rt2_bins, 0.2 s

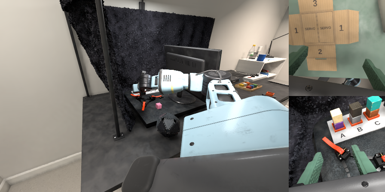R 480 -727 863, 49 -64 -59, -79 -61 0, 58. L 355 223 946, 2 21 -98, 51 -84 -17, 110. Base. Head -69 27. Camera 190 -85 1191, 32 -83 -46, -93 -36 0

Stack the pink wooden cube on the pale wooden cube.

0 103 157 125 129 128 121 121 128 128 128 128 128 128 0 128 128 128 128 128
